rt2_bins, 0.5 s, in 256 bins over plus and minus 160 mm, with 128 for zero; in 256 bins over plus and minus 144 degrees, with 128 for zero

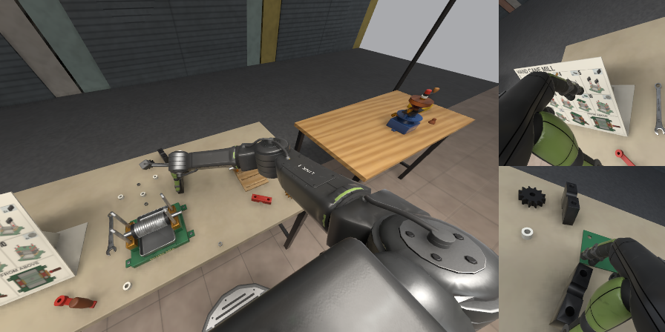R 634 25 856, 5 24 -97, 97 -22 0, 96, tips 15 -11 123, 24 105 125, 7 105 126, -10 40 66, -21 39 60. L 414 338 1152, 0 0 -100, -83 -56 0, 96, tips 15 10 123, 24 -103 125, 6 -104 125, -10 -40 66, -21 -40 59. Base. Head -28 47. Camera 94 -34 1419, 60 -32 -73, -47 -88 0

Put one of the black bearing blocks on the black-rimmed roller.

0 128 128 123 128 128 128 0 128 131 128 128 126 128 128 127 128 128 128 128 128 128 128 128 128 128 128 128 128 0 128 128 128 128 128 128 128 128 128 128 128 128 128 128 128 128 128 128 128 128
